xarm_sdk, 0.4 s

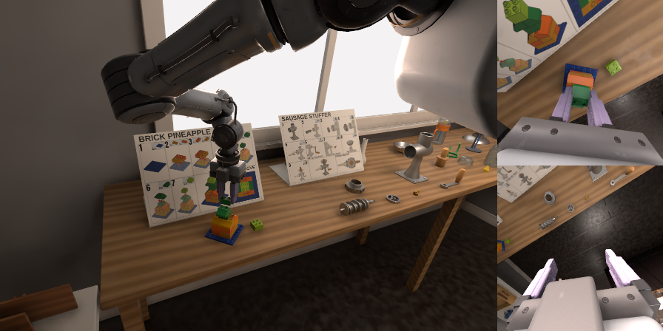R 428 -346 544, 0 0 -100, 0 -100 0, 94. L 387 366 125, 0 0 -100, -43 -90 0, 30. Base. Camera -302 386 595, 88 -10 -46, -9 -99 5
right.set_servo_cartesian([428.2, -345.8, 544.4, -180.0, 0.0, 0.0])
right.set_gripper_position(850)
left.set_servo_cartesian([387.2, 366.3, 125.4, 179.9, 0.0, -25.4])
left.set_gripper_position(274)
base.move(0.0, 0.0, 0.0)

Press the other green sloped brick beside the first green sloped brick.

right.set_servo_cartesian([428.3, -345.8, 544.1, -180.0, 0.0, 0.0])
left.set_servo_cartesian([386.5, 366.7, 109.9, 179.9, 0.0, -25.5])
left.set_gripper_position(1)
